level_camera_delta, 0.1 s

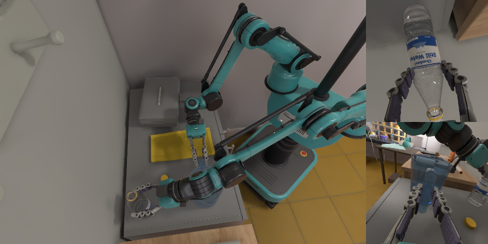R 30 762 344, 12 21 -97, -99 0 -12, 22. L -205 738 183, -89 45 -9, 10 0 -99, 63. Camera 868, -5 81 58, 100 6 0

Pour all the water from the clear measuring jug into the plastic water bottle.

R500500500500500500479 L500500500500500500498
